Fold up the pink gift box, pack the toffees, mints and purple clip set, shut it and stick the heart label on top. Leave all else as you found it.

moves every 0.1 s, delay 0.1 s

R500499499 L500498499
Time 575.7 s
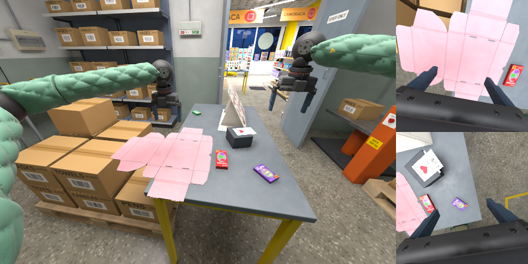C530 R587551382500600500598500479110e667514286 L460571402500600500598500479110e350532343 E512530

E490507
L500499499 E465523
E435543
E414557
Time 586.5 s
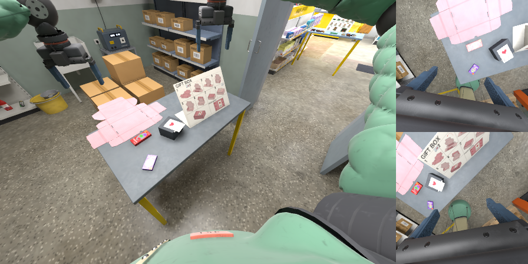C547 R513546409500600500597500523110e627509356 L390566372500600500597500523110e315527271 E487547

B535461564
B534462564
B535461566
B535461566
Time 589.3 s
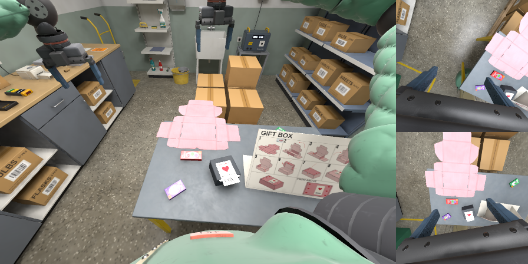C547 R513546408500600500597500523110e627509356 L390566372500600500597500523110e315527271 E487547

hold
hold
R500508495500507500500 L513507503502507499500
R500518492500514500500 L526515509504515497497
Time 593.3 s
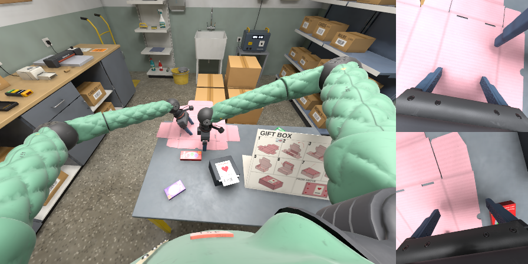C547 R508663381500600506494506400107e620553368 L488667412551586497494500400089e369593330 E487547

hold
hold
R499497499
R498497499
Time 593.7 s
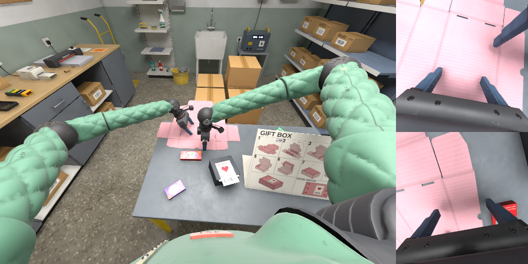C547 R508663381500600506494506400107e620553368 L488667412551586497494500400089e369593330 E487547

hold
R499498499
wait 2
R499510502 L500512498
R499519503 L500513498
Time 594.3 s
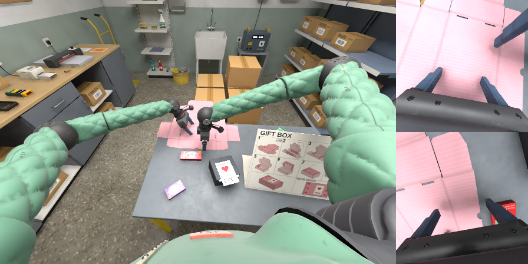C547 R507663381500600506494506400107e620553368 L488667412551586497494500400089e369593330 E487547

R499515502
R499504502 L500514498
R500501506
R500501512 L500515498
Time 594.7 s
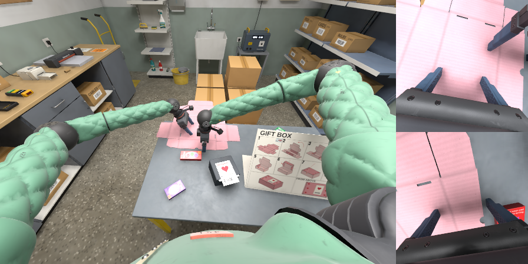C547 R507668383500600505494505400108e619556369 L488667413551586497494500400089e369594331 E487547

R500501510
R500500505501501500497
R500492504e498495501 Le506508501
R500484505e498490501
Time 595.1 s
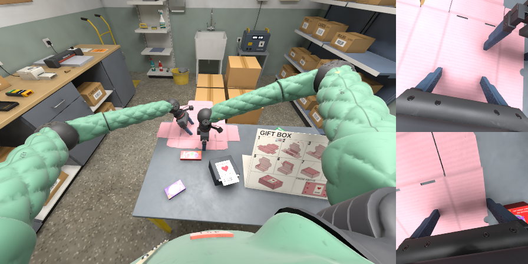C547 R507668385500600503494503400109e619556369 L488667413551586497494500400089e369594331 E487547

R499479507502500500500
R500478509
R500479511
R500482510
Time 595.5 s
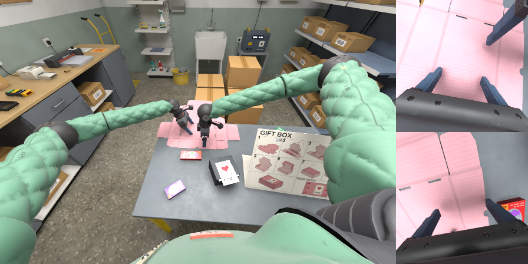C547 R508661388500600505494505400105e620552369 L488667413551586497494500400089e369593331 E487547

R500485513
R500489515500500500486
R500496512500500501500
R500502508500500503474
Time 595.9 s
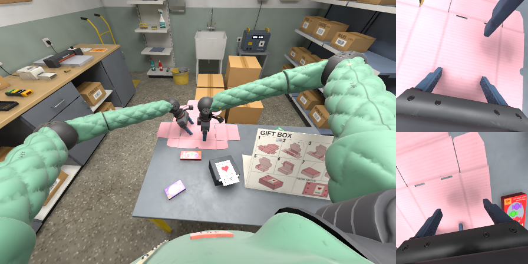C547 R508656393500600505494505400091e621549368 L488667413551586497494500400089e369593331 E487547

R501505500499500505500
R500504494499500507467
R499502491499500508500
R498502492499500508467
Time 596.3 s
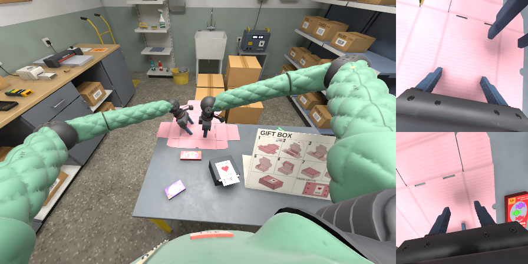C547 R508657394493600504494503400045e625551366 L488667413551586497494500400089e369593330 E487547

R498502492498500508500e510506494
R499502493498500508482
R499501494499500505500
R499500494
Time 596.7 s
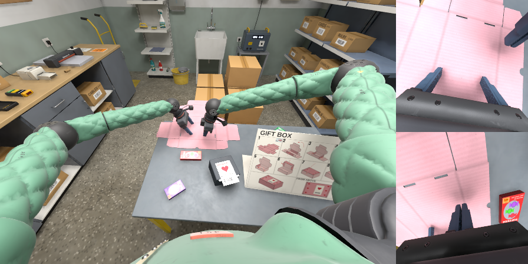C547 R508659391481598502493500400000e630554362 L488667413551586497494500400089e369593330 E487547

hold
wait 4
R500499499
hold
hold
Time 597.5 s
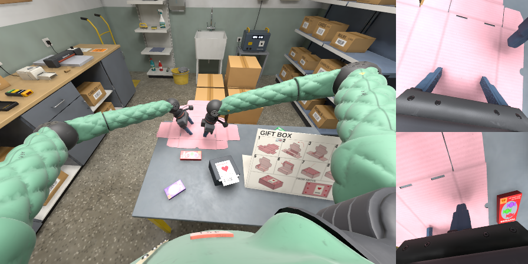C547 R508659390480598501493500400000e631555361 L487667413551586497494500400089e369593330 E487547

hold
R499501495501500497526
R499502492501500495540
R498501491501500493540 L500516496
R498501492502499493540
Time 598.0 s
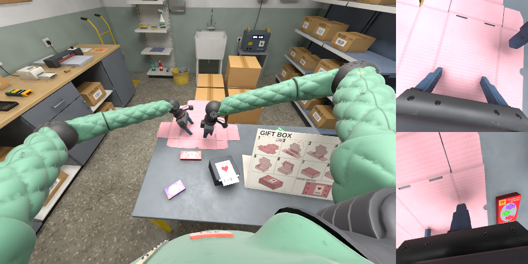C547 R508660388483599502493501400005e630554362 L487667413551586497494500400089e369593330 E487547

R498502492502499493540 L500517495
R499502491501500493540
R499501491501500493539
R499503492501500493500 L501518494
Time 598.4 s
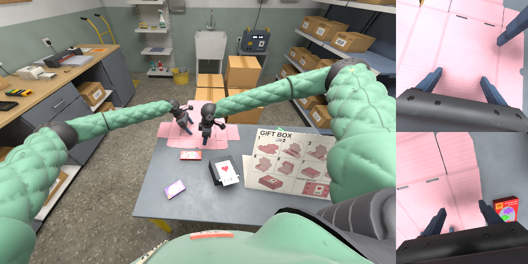C547 R507661385494600504494504400085e624553366 L487667413551586497494500400089e369593330 E487547

R499508495501500495500
R499514499 L500519494
R500516500e492509504
R500516500e492507504
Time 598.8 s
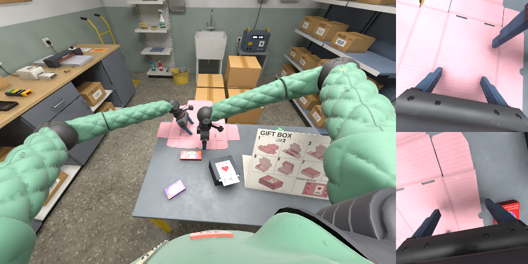C547 R507665383501600505495505400104e620554368 L488667413551586497494500400089e369594330 E487547

R499509500 L500519493
R499503501
R499503504
R500503507
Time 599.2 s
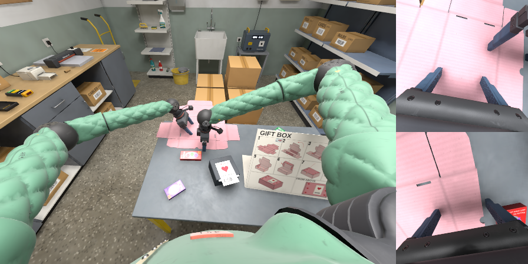C547 R507668383500600504495504400105e618556369 L487667413551586497494500400089e369594330 E487547

R500502510
R500502512
R500502509
hold
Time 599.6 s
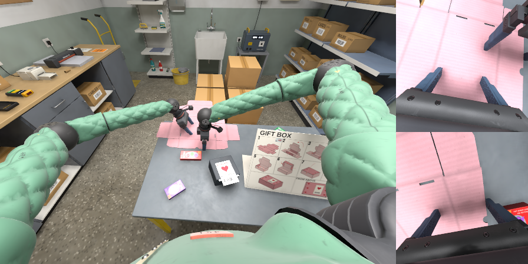C547 R507669386500600503495503400108e618556370 L487667413551586497494500400089e369594331 E487547

R500500506
R500498506
R500497506503501500507
R500495506
R500493506
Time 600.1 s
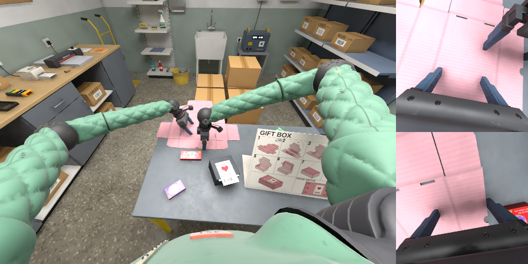C547 R507668386500600503495503400108e618556370 L487667413551586497494500400089e369594331 E487547

R500493505
hold
hold
hold
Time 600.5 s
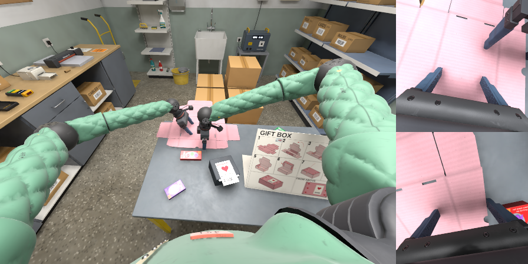C547 R507667386500600503495503400108e619555369 L487667413551586497494500400089e369594330 E487547

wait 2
R500494506
R500489507
R500487509
R500487510
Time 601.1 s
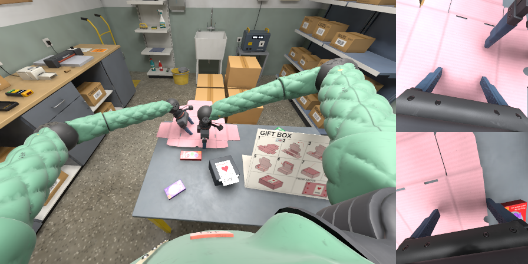C547 R507665386500600503495503400109e619554369 L488667413551586497494500400089e369594330 E487547

R500487510
R499487509
R499487507501500500500
R500486508e498492501
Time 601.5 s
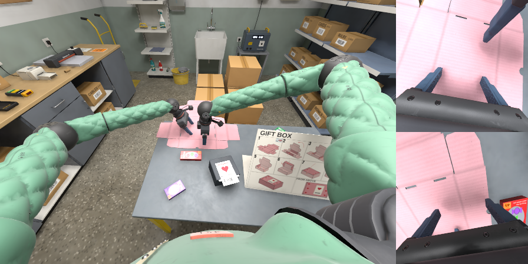C547 R507660390500600505495505400105e620552368 L487667413551586497495500400089e368594330 E487547

R501488510
R500492511500500500485
R500497510500500502500 L501519494
R500503506500500503464 L501518495
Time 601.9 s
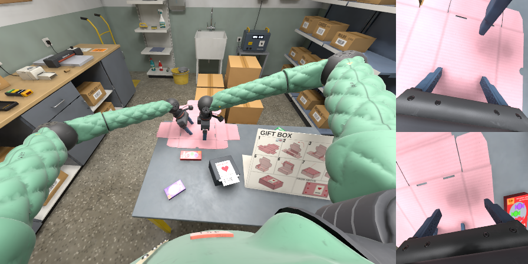C547 R508656395500600505495505400090e620549368 L487667413551586497495500400089e368594330 E487547

R500505500499500505500
R499504494498500507468 L501517496
R499503491498500508500 L501516496
R499502492499500508468 L501516497
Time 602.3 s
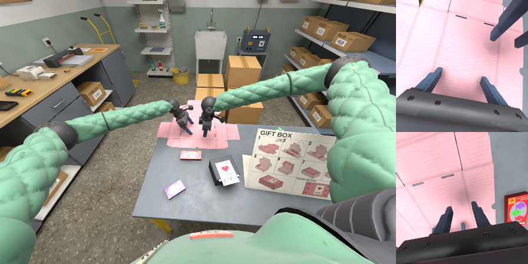C547 R508658394491600503494503400037e624551366 L487667413551586497495500400089e369593330 E487547

R499502493499499508500 L501515498
R498502493499499508482
R499501494499500505500
R499500495
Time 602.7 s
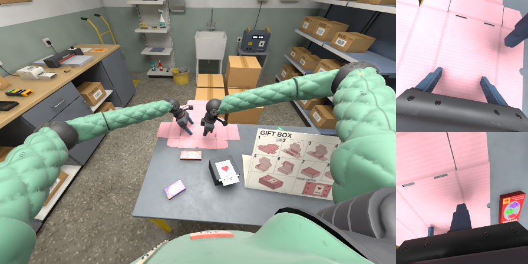C547 R508659392480598502495501400000e630555362 L487667413551586497495500400089e369593331 E487547

R499500497
hold
R500499499
hold
hold
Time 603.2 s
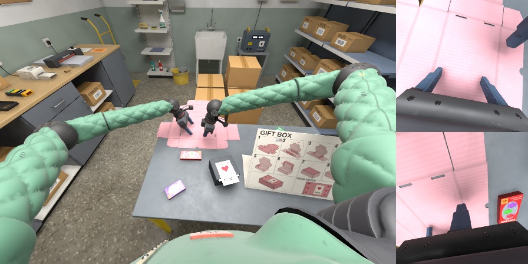C547 R508659391479598501495500400000e632556361 L487667413551586497495500400089e369594331 E487547

hold
R499499502502500498517 L501514506
R499498505504500496535 L502514513
R499498506504501495500 L502514518
R500499506504501495530e488494508 L501514519
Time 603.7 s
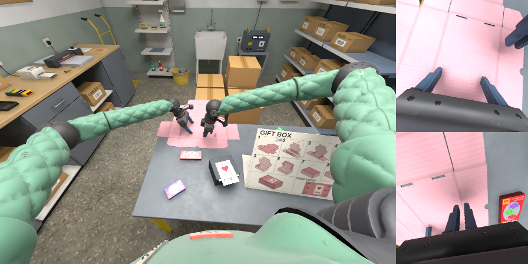C547 R508659392482598504495503400022e630555363 L488667416551586497494500400089e371594332 E487547

R500498505505500495500 L501514519
R500498505505500495517 L501513519
R500499505504500495500 L500513519
R499499506504500495517 L501513518e520505508
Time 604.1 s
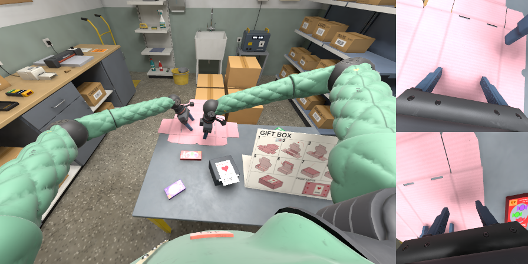C547 R508658395489599511495510401070e626553365 L488667424550586497493500400090e376595335 E487547

R499498506505501495500 L500512511497499501500
R500497505505501495517 L500512504494499501500
R500497505504500495500 L500511500493499501500
R499498505504500495500 L500511499493499501500
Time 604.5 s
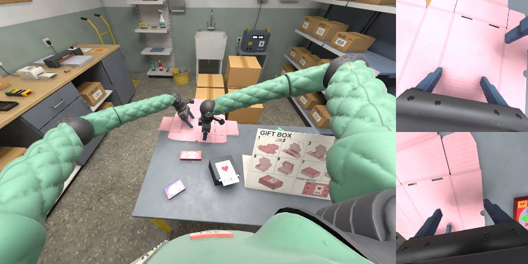C547 R508658397497598517495517402105e623551367 L488667428551586493493496400089e381594337 E487547

hold
R500499500501500499500
R500499499
hold
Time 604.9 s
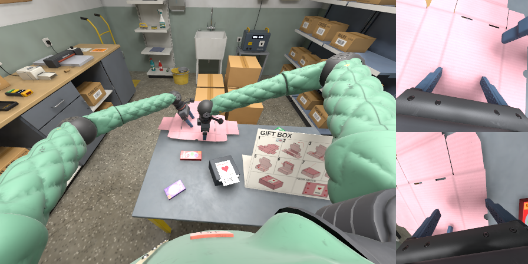C547 R508658398501598521496521402104e620550368 L488666428551585489493491401089e383594338 E487547

hold
hold
hold
R499500499
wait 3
R497504493500503500500 L500512497
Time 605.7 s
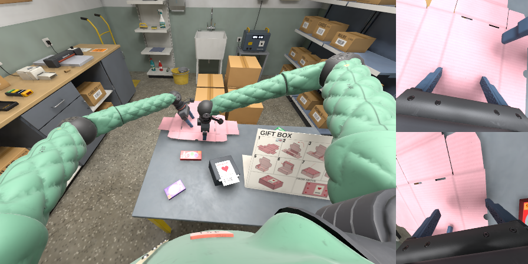C547 R508658398501598521496521402104e620550368 L488667428551585489493491401089e383594338 E487547

R495509488500505500500
R496514492 L499512496
R498516499e490508505 L499512495
R500512504e492505504 L499512495498500502500
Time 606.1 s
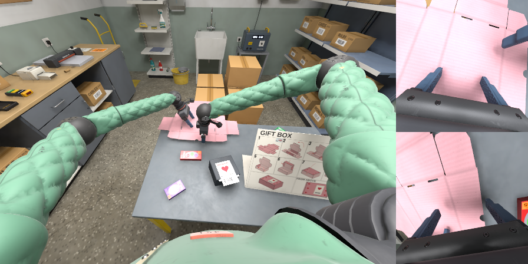C547 R507662395502598521491521403104e618553369 L488667428551586489493491401089e382594337 E487547

R501503507e496503502
R501499507
R500498506
R500496506 L499513494500500501500
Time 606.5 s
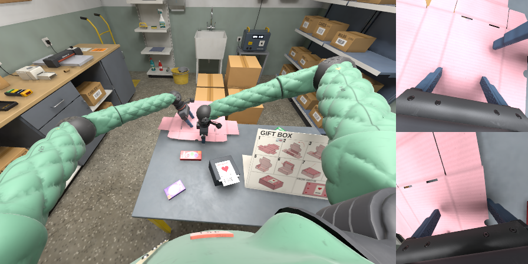C547 R507665397502598520491521403106e617553369 L488666428550586490493492401089e382594337 E487547

R500493507 L499514494503500501500
R499491507 L499515494505500500500
R499491507502501500507 L499515493504500500500
R499489509 L499515494501500501500
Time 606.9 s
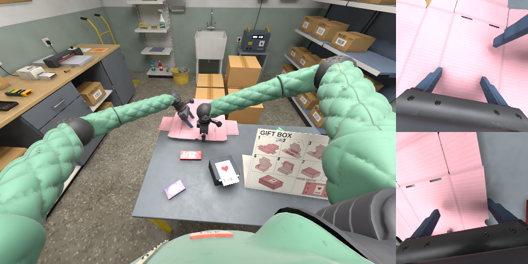C547 R507663399502598520492520402107e617553369 L488667428551586496494499400089e379595336 E487547

R500487511 L500515494
R500486513
R500488515
R500490517
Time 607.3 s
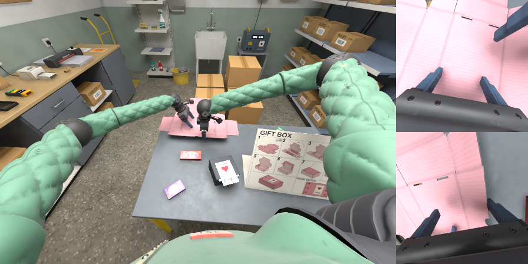C547 R507659402502598519492519402107e618550369 L488667428552586497494500400088e379595336 E487547

R501493515501500500490
R501496511499500502500
R500500507497500504500
R500503500496500507500e505506497
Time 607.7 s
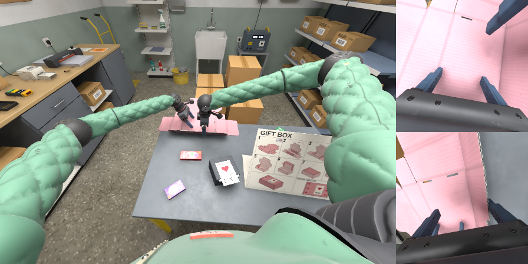C547 R508656407500598519491519402105e619549368 L488667428552586497494500400088e379595335 E487547

R500504495495499508460
R500503493494499508460
R499503493493499508460
R498502494493499509460
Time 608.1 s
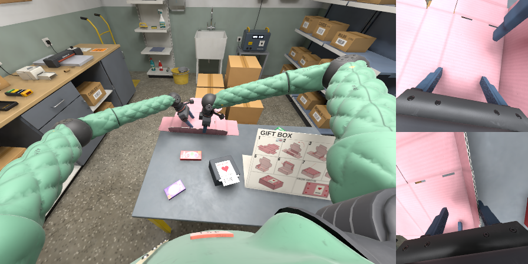C547 R508658406490599511491510401058e624552366 L488667428552586497494500400088e379595335 E487547

R499502494494500508462
R500501495496500505500
R500500497
R500500499
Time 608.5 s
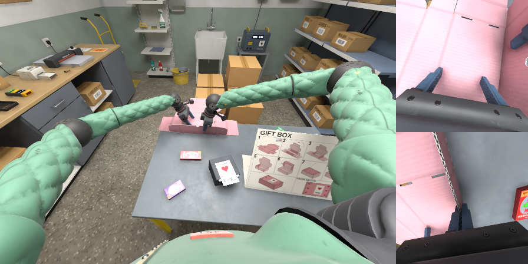C547 R507658403479598501491500400003e628555363 L488667428552586497494500400088e379595335 E487547

hold
hold
L494497494500500502500e500496501
L488480495e493487501
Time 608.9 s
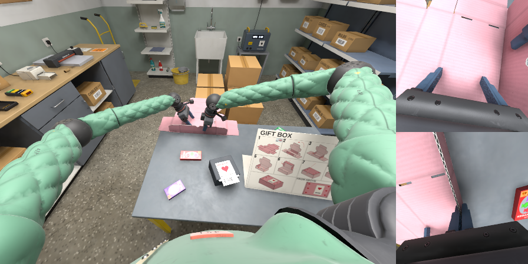C547 R507658402479598502491500400003e628555363 L488667428552586497494500400088e379595335 E487547

L480465499499498501500e488484499
L473460500496496499495e486484497
L461468503493492498500e484488494
L454479506491488498491e485495493
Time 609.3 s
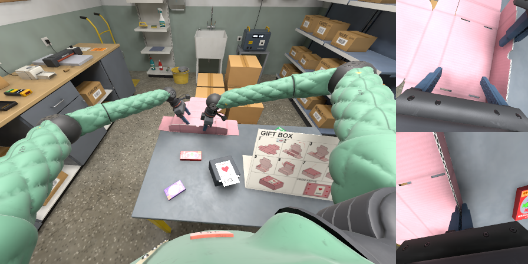C547 R507658402479598502491500400003e629555361 L480656426551586496497497400090e371587332 E487547

L448486508489486498500e486499492
L448489508488487498495e489500492
L447489508488487497500e490500493
L450490507489487497496e492500494
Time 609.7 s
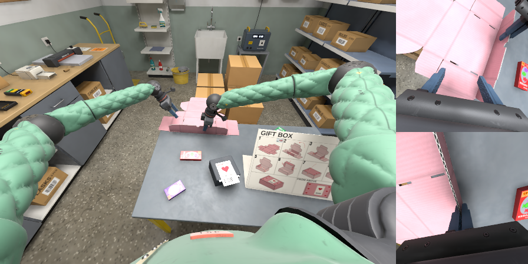C547 R508658402479598502491500400003e629555361 L459649430554584493516481403076e362584327 E487547

L448490508489486498500e493500495
L448489508488486498496e496499497
L448490508488486498500e498500498
L448489508489486498496e499499500
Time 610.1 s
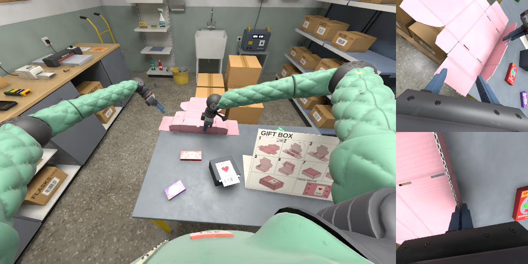C547 R508658402479598502491500400003e630555361 L437645434559580490534464413068e355582323 E487547

L448491507489486498500e501500502
L447490508488486498496e504499503
L448490508488486497500e506499504
R499499498500500500500 L453492508489486497500e509499508
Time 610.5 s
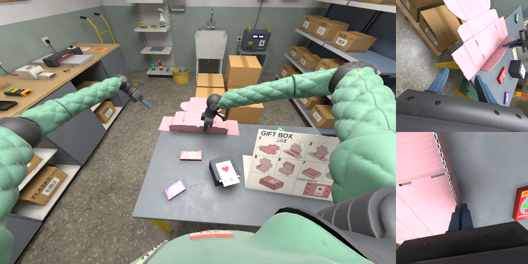C547 R508658402479598502491500400003e630555361 L415641438564576490549449430060e351580320 E487547

R497492495501500500500 L474502511489487498500e521505516
R494484490503499500500 L495513515489487498500
R489488481506498500500 L507520516489487498500
R484497473509497500500 L507520517489486499500
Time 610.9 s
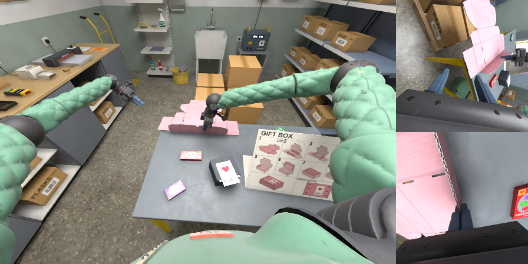C547 R507655400480598505491503400003e630553361 L403642443569571490559436451060e355581323 E487547

R481502468511497500500 L507520517489486498500
R480502468512497499500e484507510 L507519516489487498500
R480502468512496499500 L509520513489487498500
R480503469511496499500 L513519510489486498500
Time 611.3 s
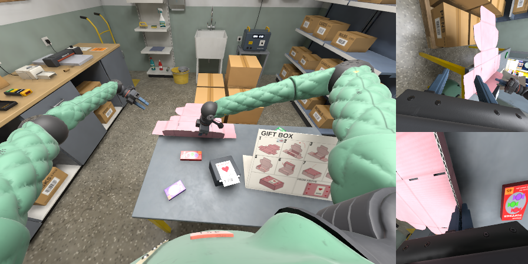C547 R499655388480596520495519402003e627554363 L405651451573568493565428476060e367586330 E487547

R481503469511497499500e476511513 L519518505489486498500
R482502471511497499500 L522516501490487498500
R488500481 L515509498494492499500
hold
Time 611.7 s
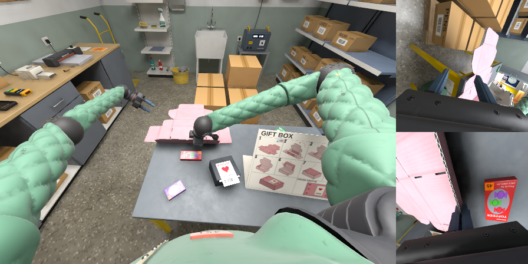C547 R491656375479591536499537407003e619559367 L413660455577564497564423501060e374591333 E487547

R500499498500499500500
hold
hold
L518508499500500500497
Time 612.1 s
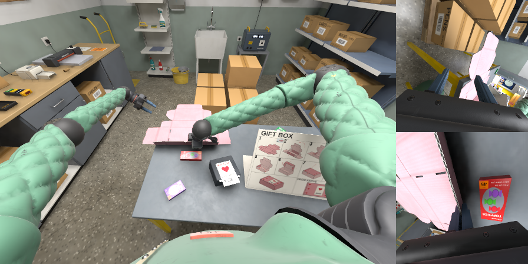C547 R490657374478590537501538407003e618560368 L414661455577564497564423504060e374592332 E487547

L535517500499501500495e542510516
L542518499e544510518
L541513500e540509515
L537508498
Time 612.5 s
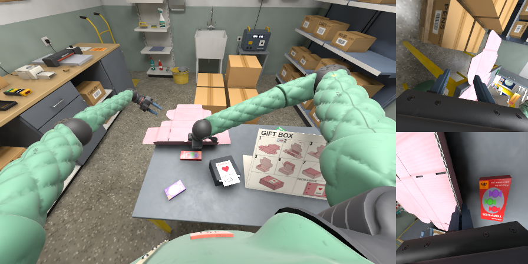C547 R490657374478590537501538407003e618560368 L426666456577564496564423504055e381595335 E487547

L532503497
L528499498500500500500
L527497498499500500472
R499499499 L519494498
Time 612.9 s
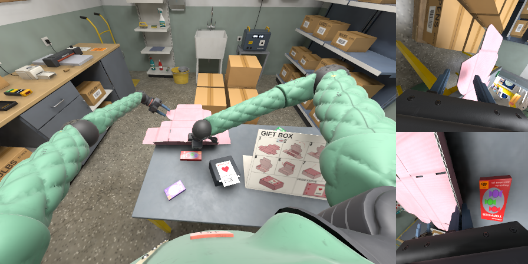C547 R490657374478590537501538407003e618560368 L440669456577564496564424504055e385597336 E487547

L509490499500500500460
L502488499501500500460
L502489498501500500473
L501493498
